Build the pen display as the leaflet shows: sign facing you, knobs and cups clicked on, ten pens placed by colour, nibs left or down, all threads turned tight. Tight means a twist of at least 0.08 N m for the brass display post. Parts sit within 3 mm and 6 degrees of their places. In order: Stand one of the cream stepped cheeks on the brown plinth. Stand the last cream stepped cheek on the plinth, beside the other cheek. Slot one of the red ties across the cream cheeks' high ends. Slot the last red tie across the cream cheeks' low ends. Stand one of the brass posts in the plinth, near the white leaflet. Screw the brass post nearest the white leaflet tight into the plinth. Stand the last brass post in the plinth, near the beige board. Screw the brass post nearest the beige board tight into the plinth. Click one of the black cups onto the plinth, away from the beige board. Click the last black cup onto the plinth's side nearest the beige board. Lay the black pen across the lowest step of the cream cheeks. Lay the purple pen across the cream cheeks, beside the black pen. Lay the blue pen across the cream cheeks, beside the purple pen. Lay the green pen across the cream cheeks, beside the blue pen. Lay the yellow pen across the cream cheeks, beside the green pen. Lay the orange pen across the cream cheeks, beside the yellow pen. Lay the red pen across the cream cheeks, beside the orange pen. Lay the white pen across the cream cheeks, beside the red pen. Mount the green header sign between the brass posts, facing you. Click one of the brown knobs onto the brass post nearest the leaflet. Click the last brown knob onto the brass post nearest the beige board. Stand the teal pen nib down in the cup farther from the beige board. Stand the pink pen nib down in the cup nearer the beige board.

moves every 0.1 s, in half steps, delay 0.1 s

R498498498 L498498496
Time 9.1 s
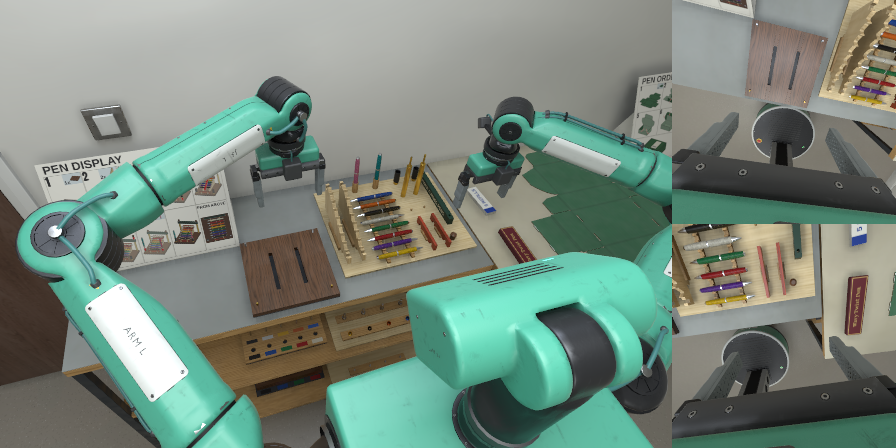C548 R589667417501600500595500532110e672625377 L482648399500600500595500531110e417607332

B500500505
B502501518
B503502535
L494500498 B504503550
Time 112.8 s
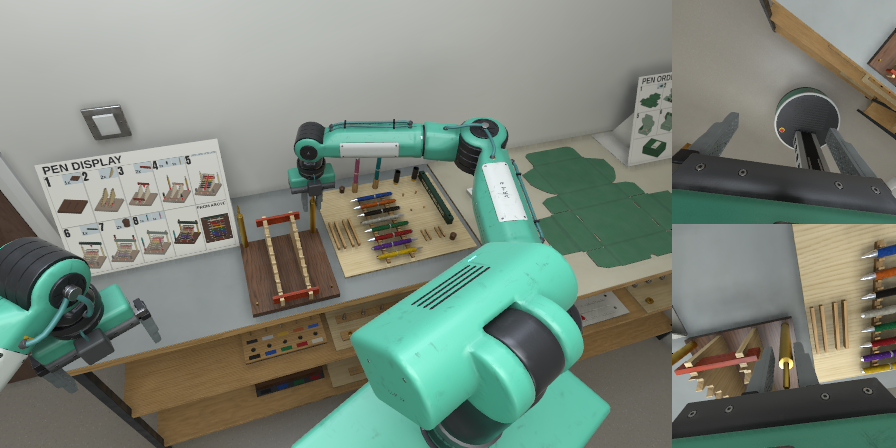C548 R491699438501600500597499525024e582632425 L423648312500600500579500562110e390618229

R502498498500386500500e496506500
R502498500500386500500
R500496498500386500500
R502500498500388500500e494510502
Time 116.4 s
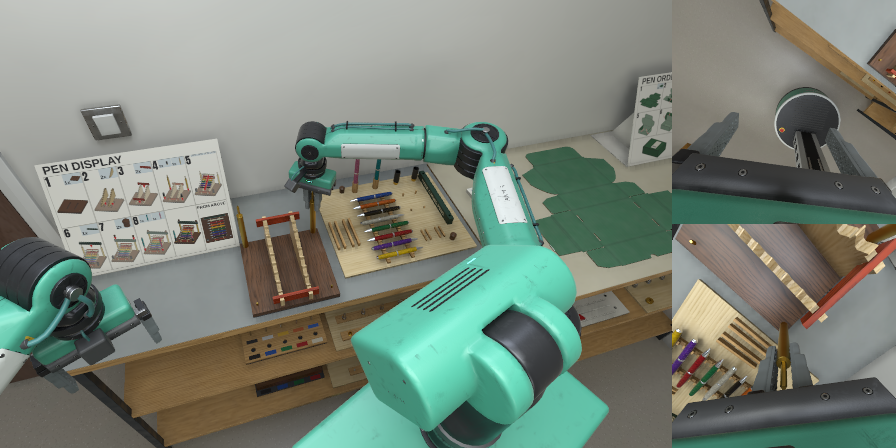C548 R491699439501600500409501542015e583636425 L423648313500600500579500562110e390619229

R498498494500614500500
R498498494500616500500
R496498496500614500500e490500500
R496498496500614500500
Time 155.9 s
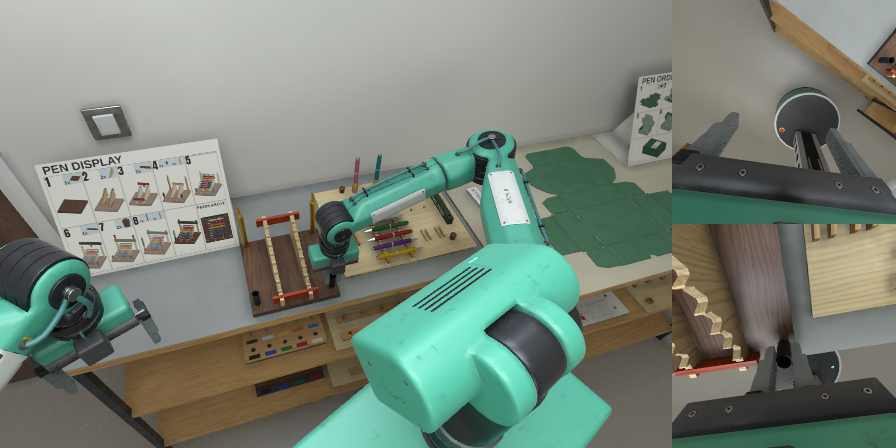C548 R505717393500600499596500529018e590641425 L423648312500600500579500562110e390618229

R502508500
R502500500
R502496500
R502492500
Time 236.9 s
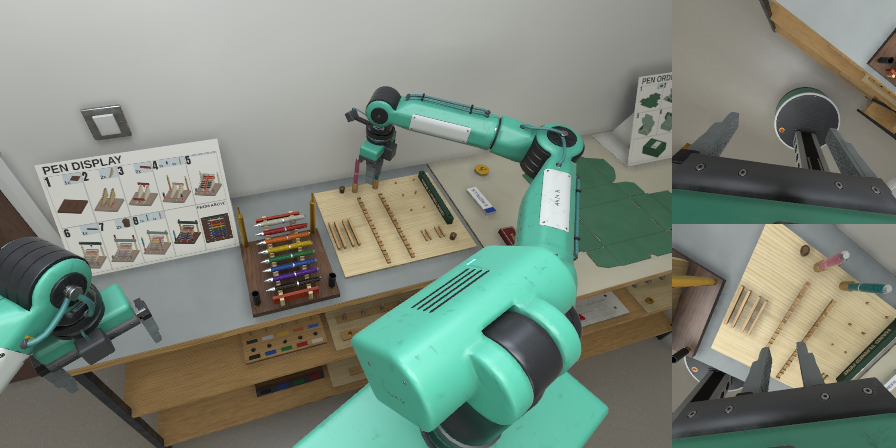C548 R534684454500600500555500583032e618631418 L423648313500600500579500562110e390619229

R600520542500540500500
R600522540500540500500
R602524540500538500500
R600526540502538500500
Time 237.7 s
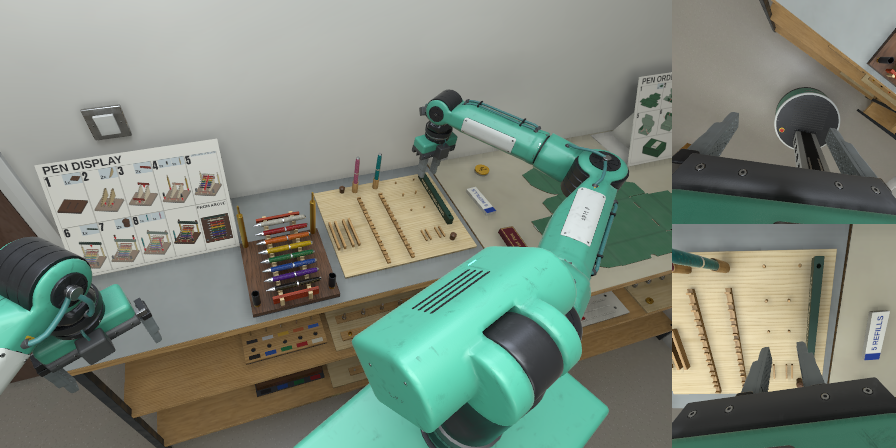C548 R575696473500600499591500541032e640639407 L423648313500600500579500562110e390619229

R561544524502524500500
R537542513502514498500
R514532505
R502516500500502500500
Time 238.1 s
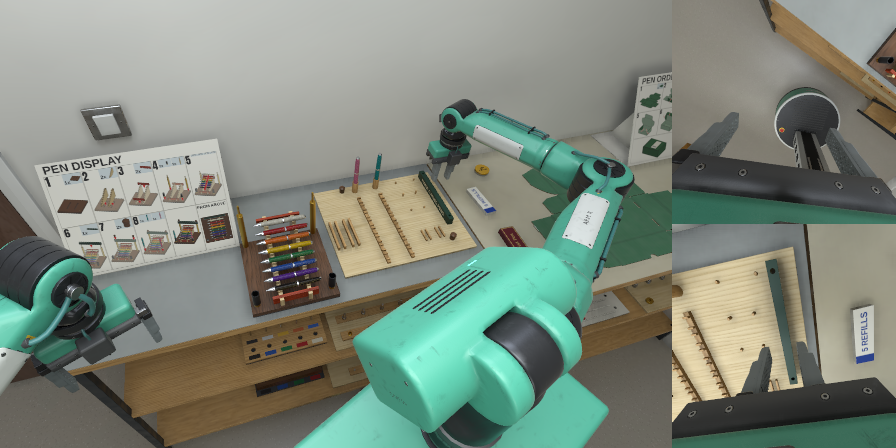C548 R586706477501600500596499527032e643642404 L423648313500600500579500562110e390619229

hold
hold
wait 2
R498496496
R498496494
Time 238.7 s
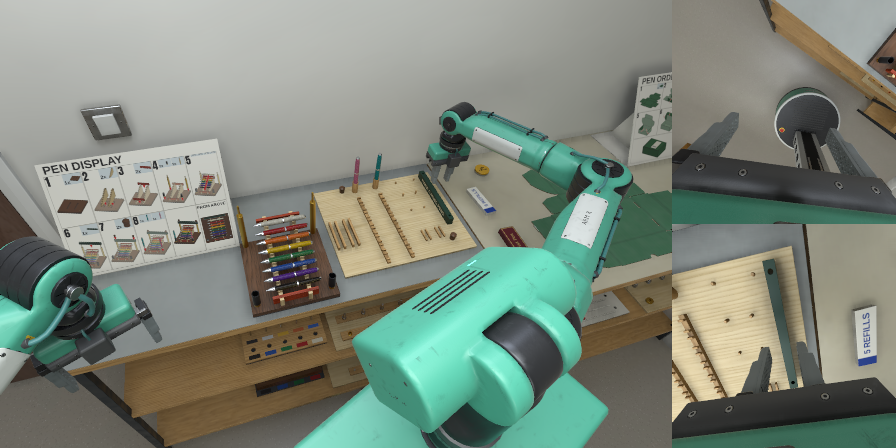C548 R586707478500600500596500527032e643642405 L423648313500600500579500562110e390619229

hold
hold
hold
R500512498
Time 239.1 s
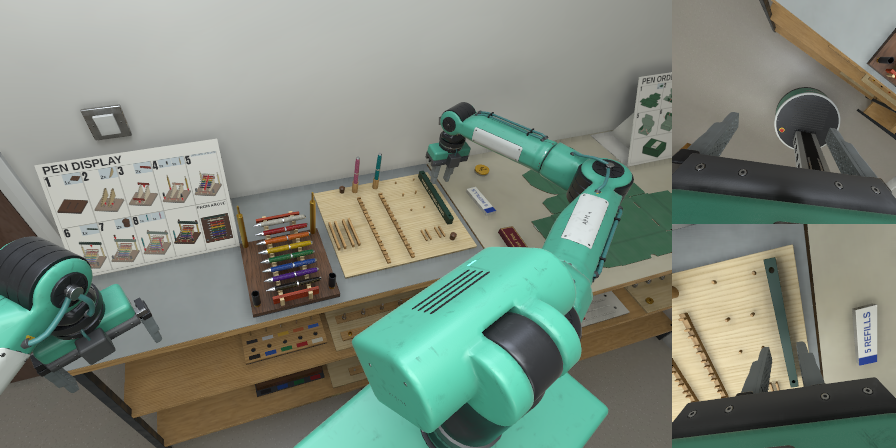C548 R585707477500600500596500527032e643642404 L423648313500600500579500562110e390619229

R500528498
R500544500
R500552500
R500552500
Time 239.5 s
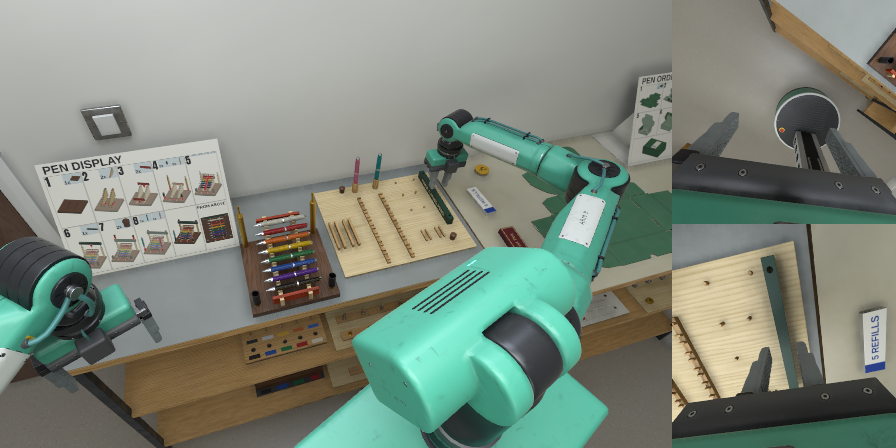C548 R585714478500600499596500527032e643643405 L423648313500600500579500562110e390619229

R500546498
R500534498
R500526498
R500516498
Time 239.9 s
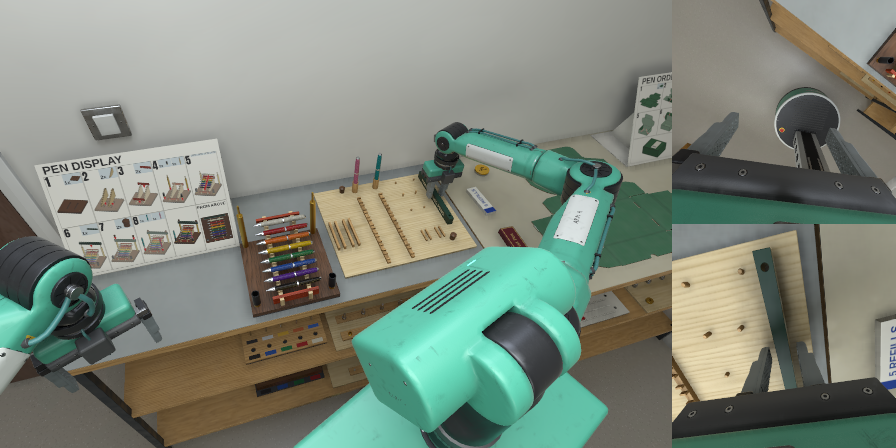C548 R585723478500600499596500527032e641645406 L423648313500600500579500562110e390619229

R500508498
hold
hold
R500496496502500500468
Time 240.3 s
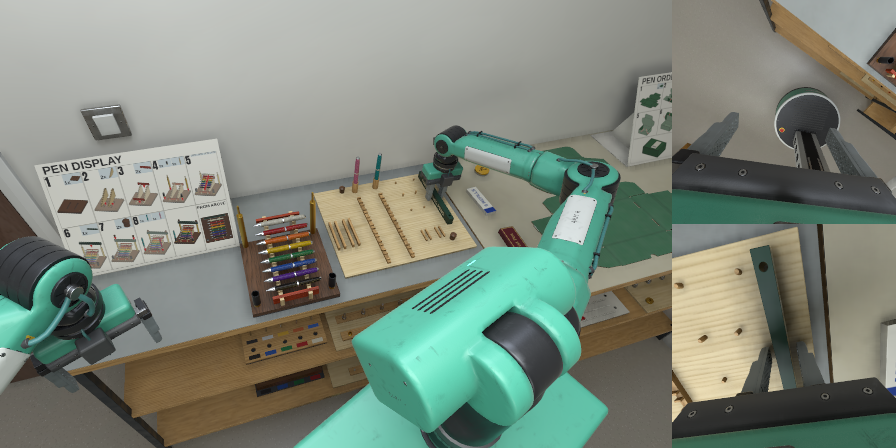C548 R585725478500600499596500527032e641646407 L423648313500600500579500562110e390619229

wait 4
R500498498
hold
hold
R500474498e496488500
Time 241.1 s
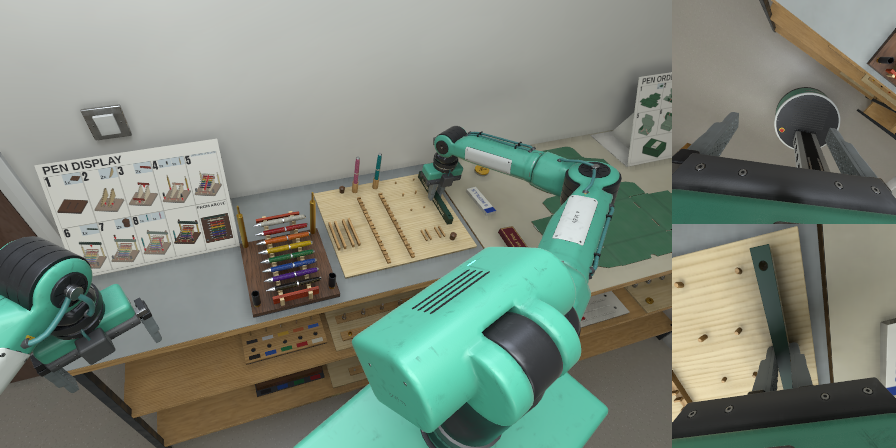C548 R585725478500600500596500527015e641646406 L423648313500600500579500562110e390619229

R496448496500498500500
R486420493500494500500
R475406487500490500500
R457402482500484500500
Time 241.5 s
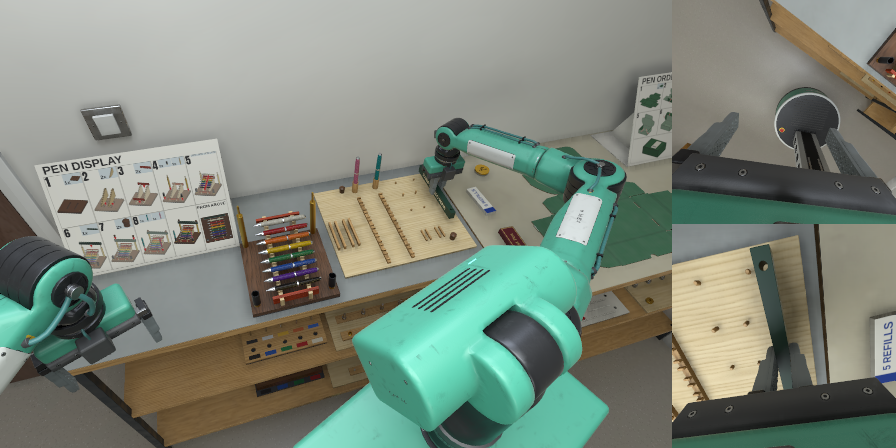C548 R584716477500600500596500529015e642643405 L423648313500600500579500562110e390619229

R443408476500478500500
R429420471500474500500
R419428467500470500500e467474521
R413436465500466500500e455472528
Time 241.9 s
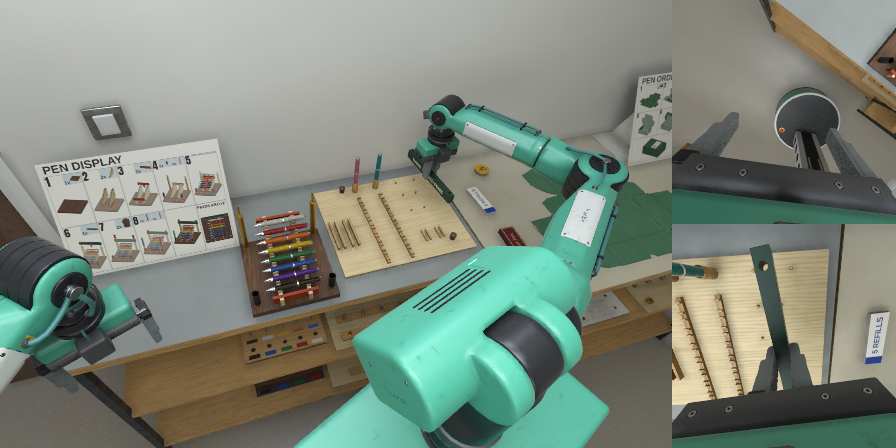C548 R573698473500600501591500542015e640640407 L423648313500600500579500562110e390619229

R409444463498464500500e451472528
R406452461498464500500
R404456460500464500500
R402462460500462500500
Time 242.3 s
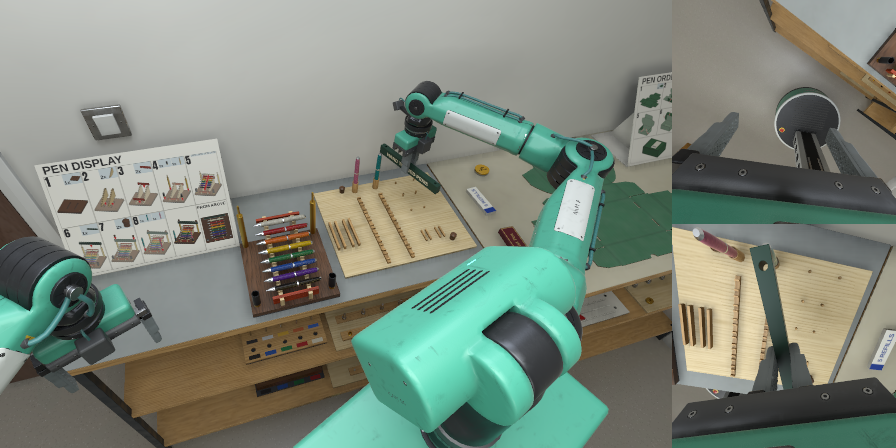C548 R554686466500600500577500564015e631634412 L423648313500600500579500562110e390619229

R402468460500462500500
R404472462500462500500e433476525
R402476462500462500500e429474523
R402478462500462502500e427478521
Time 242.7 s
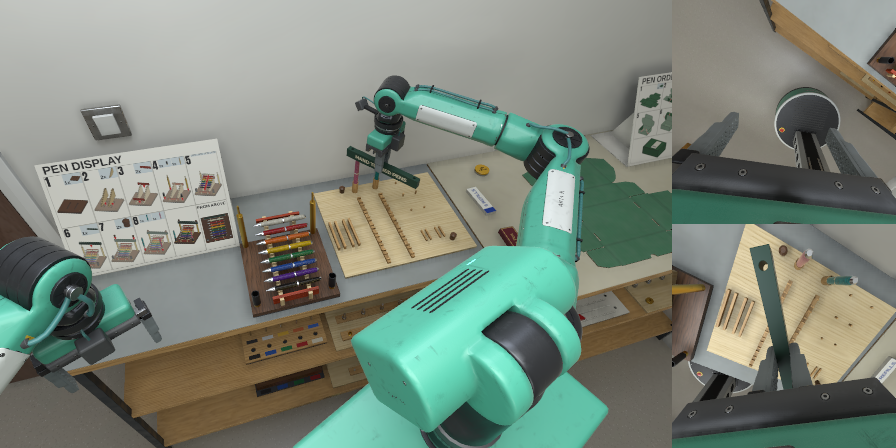C548 R534680457501600500556500583015e618630417 L423648313500600500579500562110e390619229

R404482460500464502500e425484519
R404484460500464500500e419486517
R402486460500462500500e413486515
R402490462500462500500e412490511
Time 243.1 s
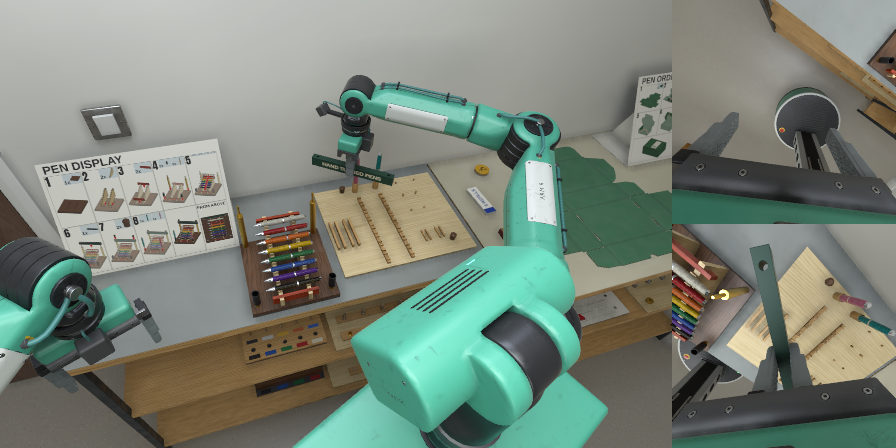C548 R513676449501600500532500595015e602626421 L423648313500600500579500562110e390619229

R404492462500462502500e412490507
R404496462500462502500
R402498462502462502500
R404504462502464500500
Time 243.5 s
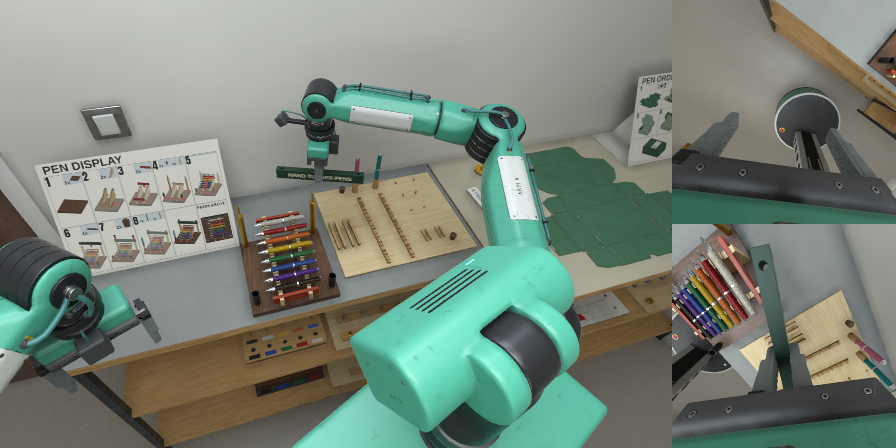C548 R493675441500600499504501600015e584624423 L423648313500600500579500562110e390619229

R406508461500464500500
R419514467500468502500e420506491
R435520474500474502500e434506490
R461524483500484502500
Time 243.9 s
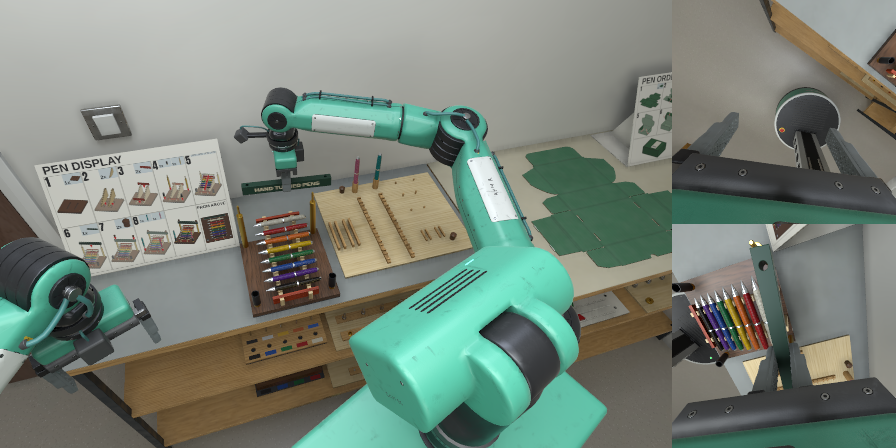C548 R475676434501600499481501598015e566625422 L423648312500600500579500562110e390619229

R484524491500492502500
R498514498
hold
R504498500
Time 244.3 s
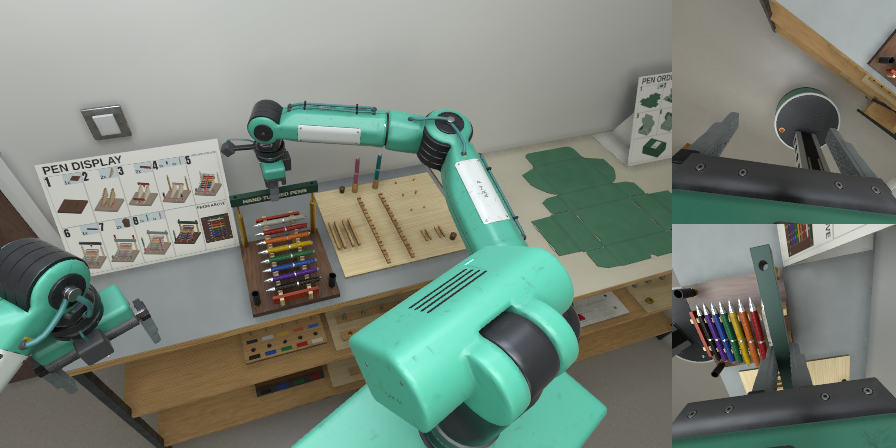C548 R467682431500600499471500596015e561627421 L423648312500600500579500562110e390619229

hold
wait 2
R504498500
R506500502
hold
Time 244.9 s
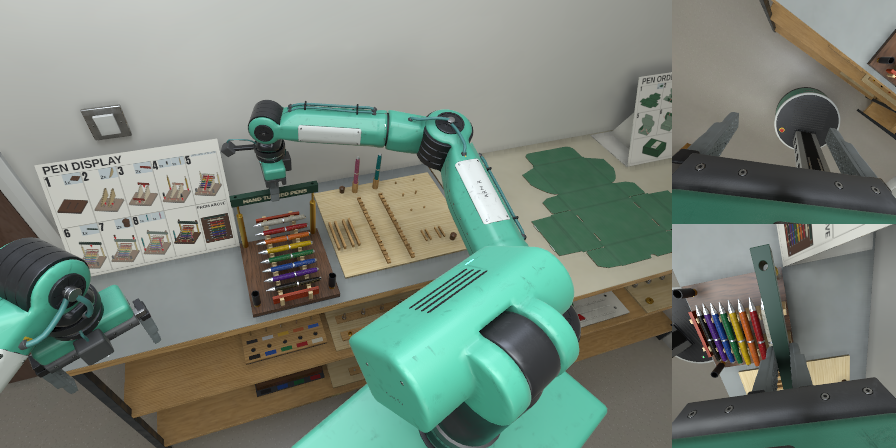C548 R468682431500600499471500596015e561627421 L423648312500600500579500562110e390619229

R504498500
hold
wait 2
R502500500
hold
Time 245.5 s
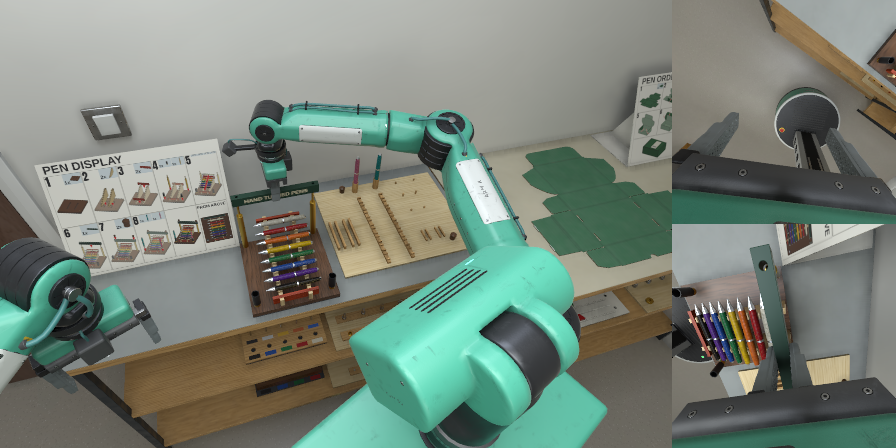C548 R468682432500600499471500596015e561627421 L423648312500600500579500562110e390619229

R502502498
R502504498
R502508498
R502508500
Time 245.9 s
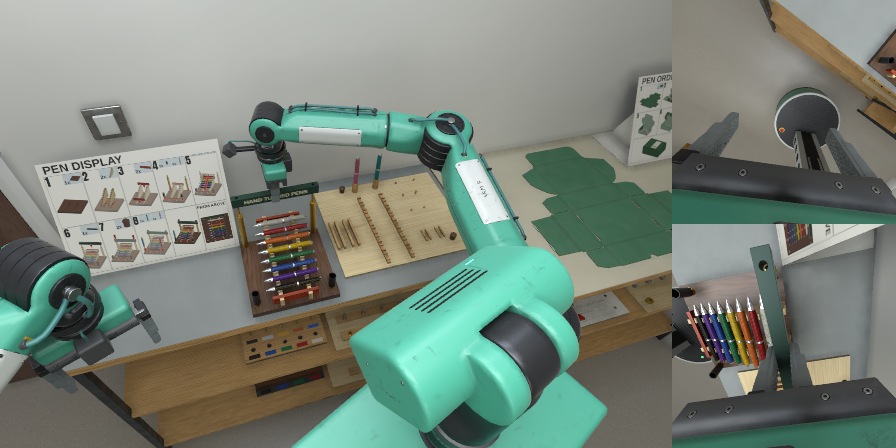C548 R468683432500600500471500596015e561627421 L423648312500600500579500562110e390619229

R502508500
R502508500
R504510500
R504510500
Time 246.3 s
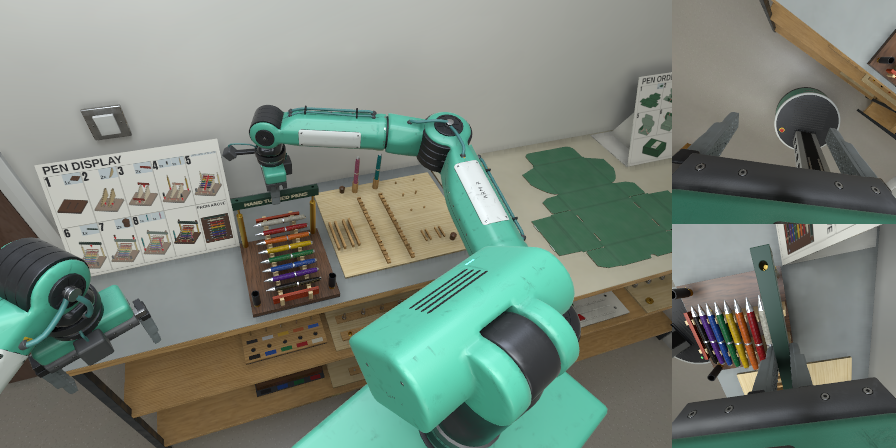C548 R468685432500600499471501596015e561628421 L423648312500600500579500562110e390619229

R502510498
R502510498
R502510500
R504508500
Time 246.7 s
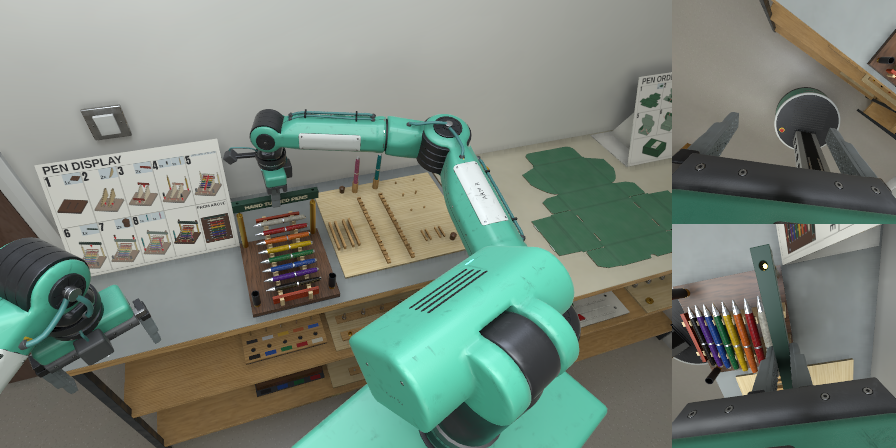C548 R468688432500600499471500596015e561630422 L423648312500600500579500562110e390619229

R504508500
R504508500
R502510500
R502510500
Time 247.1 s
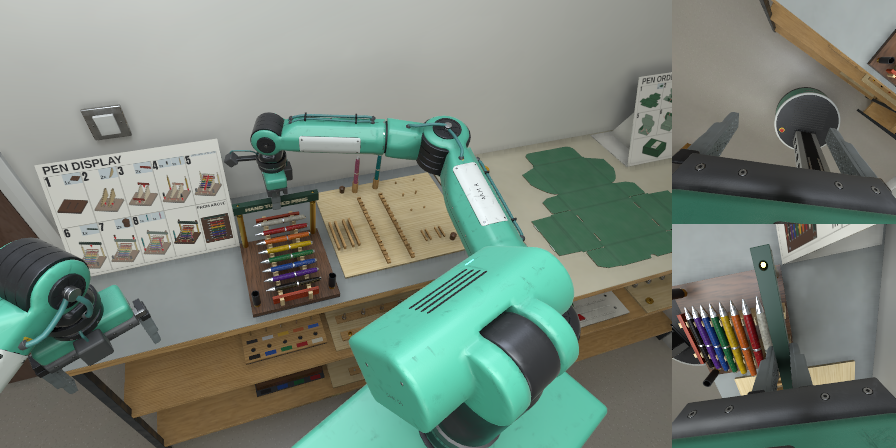C548 R468690432500600499471500596015e561631422 L423648312500600500579500562110e390619229

R502510500
R504506498
hold
R502500500
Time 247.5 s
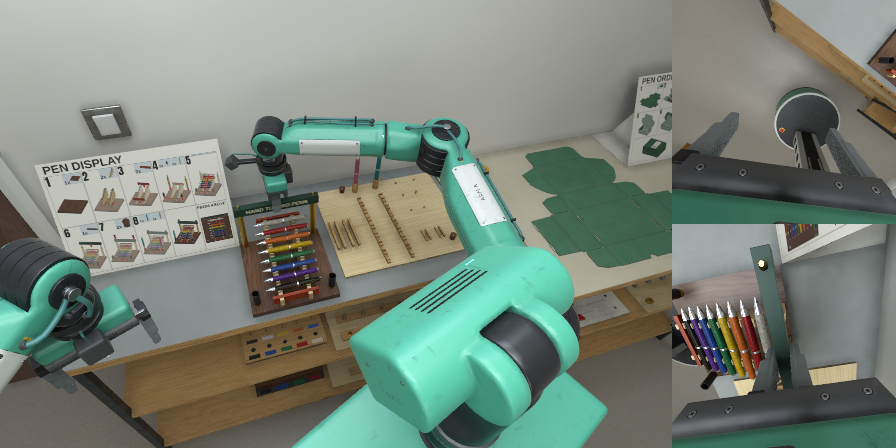C548 R468692432500600500471500596015e561632422 L423648312500600500579500562110e390619229

hold
hold
R504500500500500500511
hold
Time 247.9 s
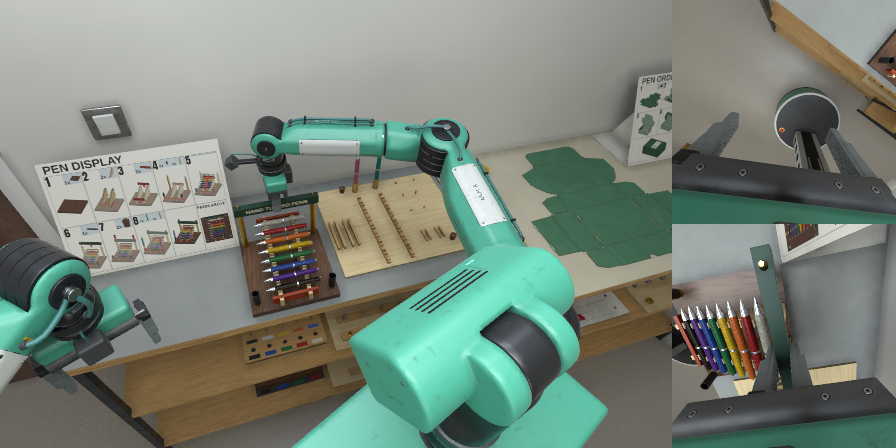C548 R468692432500600500471500596015e561632422 L423648312500600500579500562110e390619229

hold
R502498498
R502486498
R502464498e494482496
R514446497e508474498
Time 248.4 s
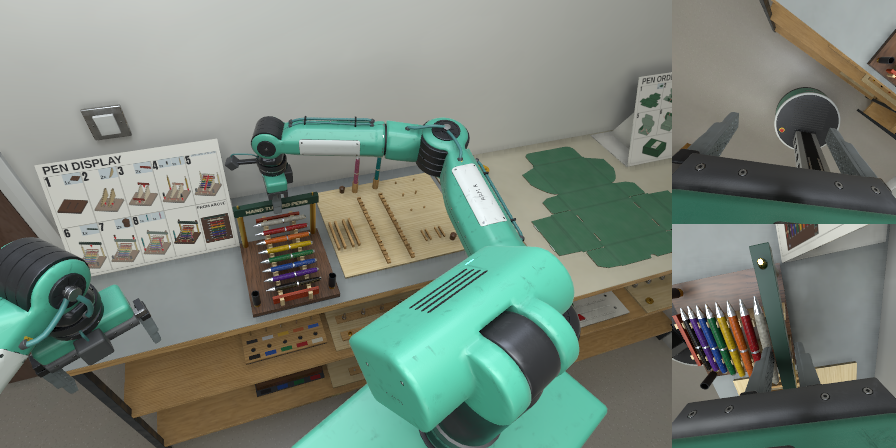C548 R468692432500600499471501596026e561632422 L423648312500600500579500562110e390619229

R544442498e536474503
R574456501500500500506e566482508
R598478504e588492509
R608500504e602502506
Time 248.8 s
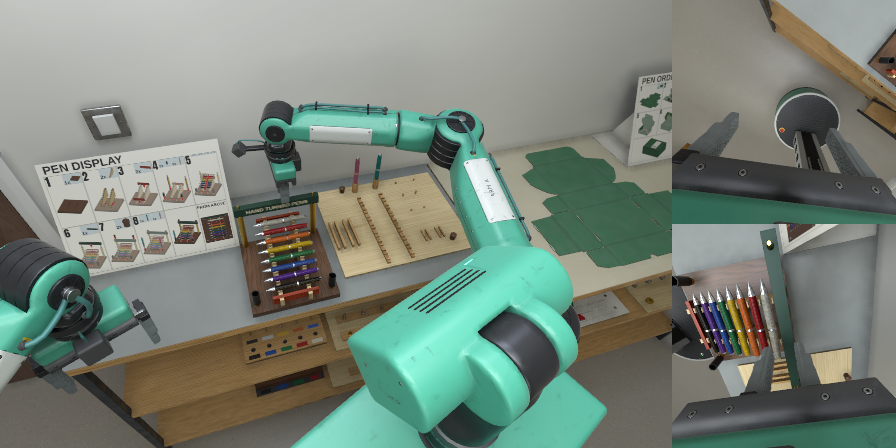C548 R473682432500600500471500596027e569626422 L423648312500600500579500562110e390619229

R610510504
R610516504
R608520502
R610522502
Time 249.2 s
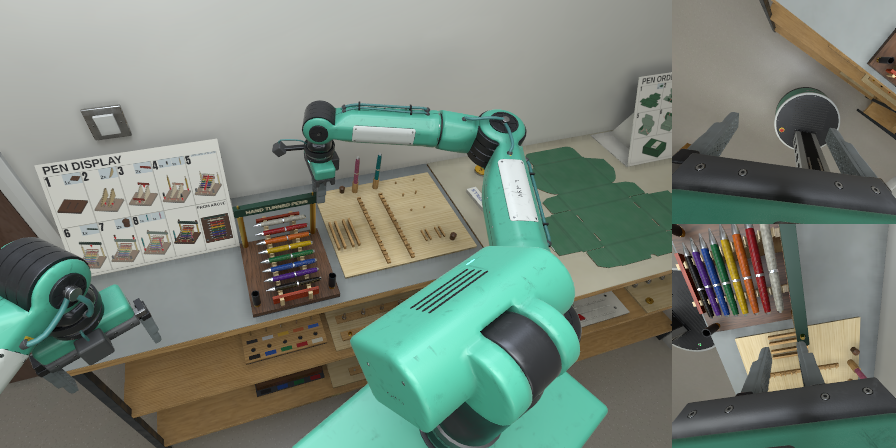C548 R498682433500600500471500596032e591628423 L423648312500600500579500562110e390619229

R608522502e593518482
R608524502e595518476
R604524502e595518470
R606528502
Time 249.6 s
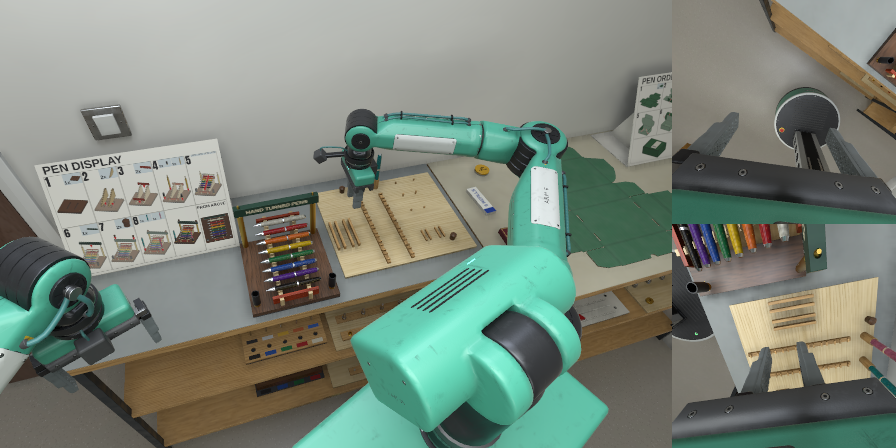C548 R521687434500600500471500596032e613632419 L423648313500600500579500562110e390619229

R606528502
R604528502
R606530502
R604532502
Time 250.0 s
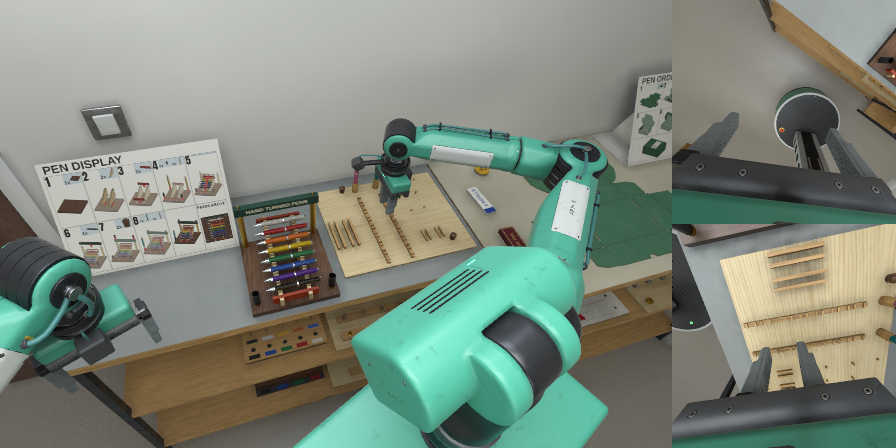C548 R543694435500600500471500596032e633638411 L423648313500600500579500562110e390619229

R602532502
R604536500
R602536500
R600538502
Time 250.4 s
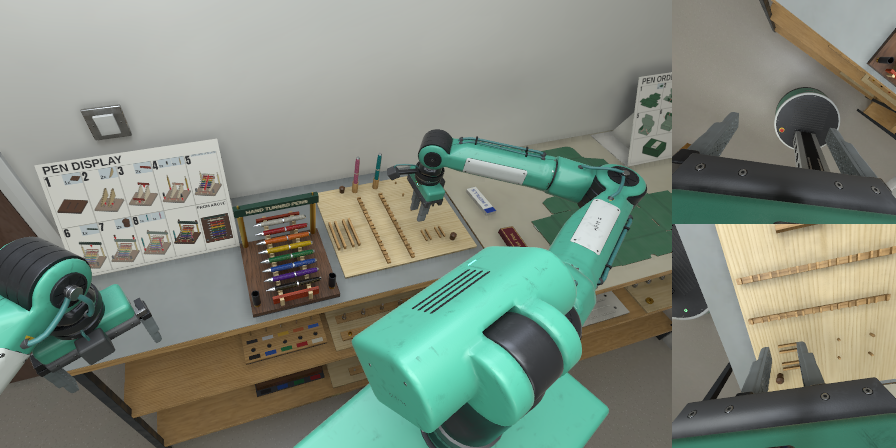C548 R565701436500600499471500596032e650644399 L423648313500600500579500562110e390619229

R598542502
R590542501
R576542501
R554538500
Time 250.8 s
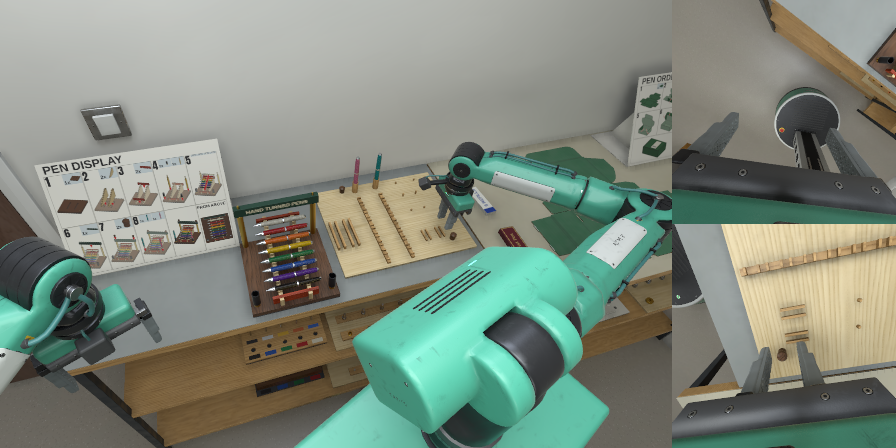C548 R585710437500600499471501596032e662647385 L423648313500600500579500562110e390619229

R528534499
R510524498
R502510498
hold
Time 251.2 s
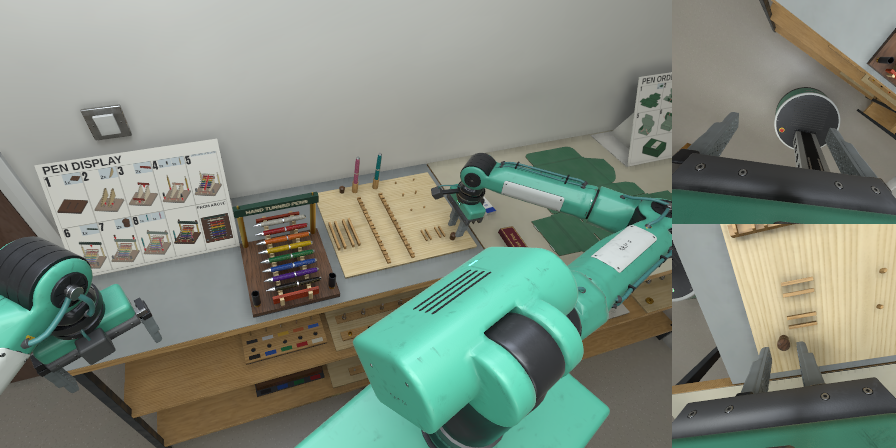C548 R592717437500600499471501596032e665648381 L423648313500600500579500562110e390619229

hold
hold
R500498498
hold
R498498496
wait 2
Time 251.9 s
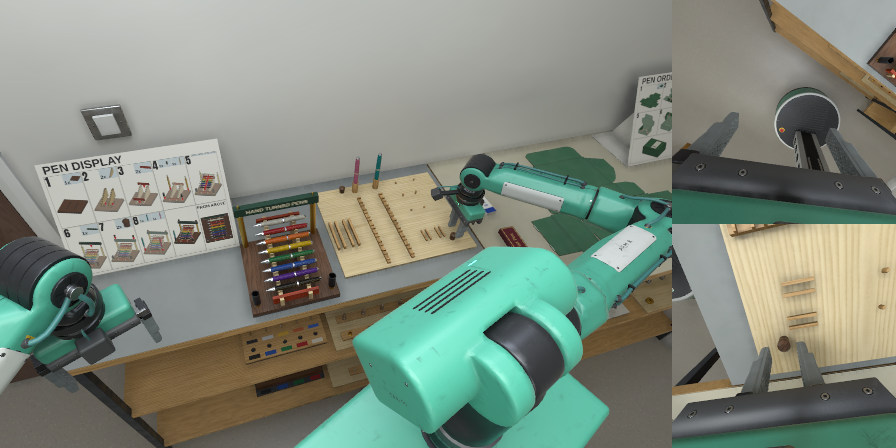C548 R592718437500600499471501596032e665648381 L423648313500600500579500562110e390619229

hold
R500512498
R498526498
R500532498
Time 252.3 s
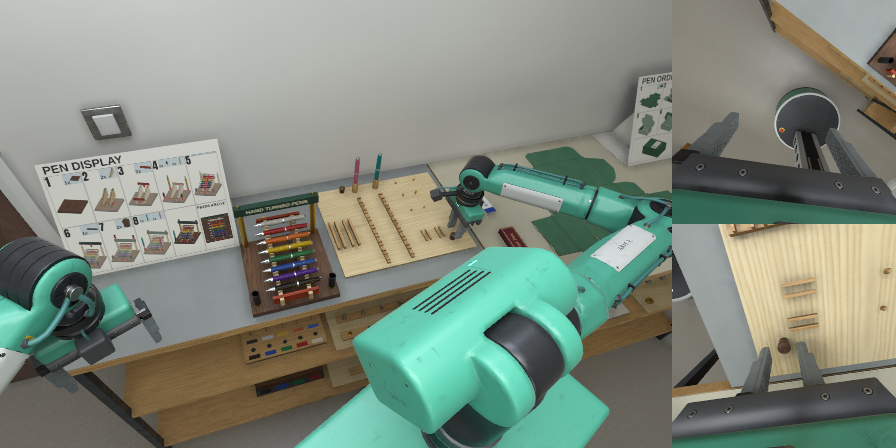C548 R592720437500600499471501596032e665648381 L423648313500600500579500562110e390619229

R500528498
R502518498
R500508498
hold
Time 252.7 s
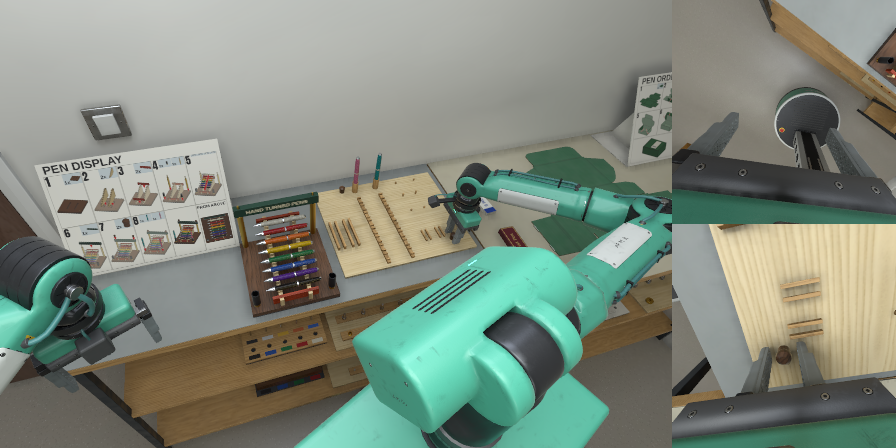C548 R592725437500600499471501596032e664647383 L423648313500600500579500562110e390619229

hold
R500498498502500500468
hold
hold
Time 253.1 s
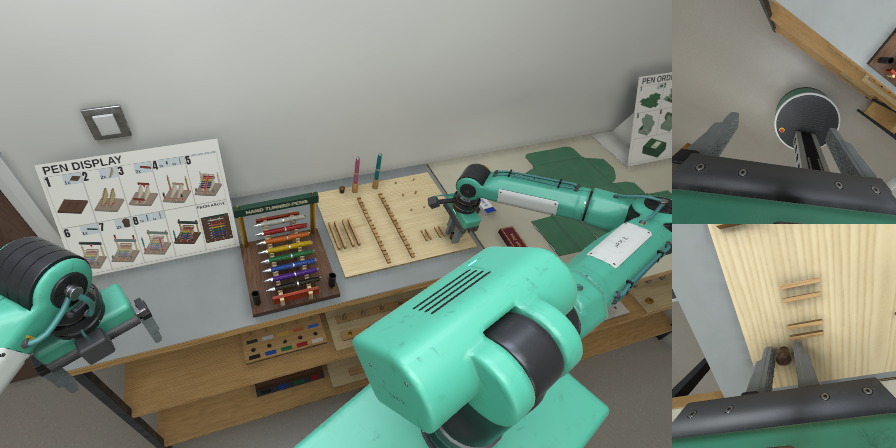C548 R592725437500600500471500596024e664647383 L423648313500600500579500562110e390619229

hold
R500494498
R494476498
R482456497
R450444494
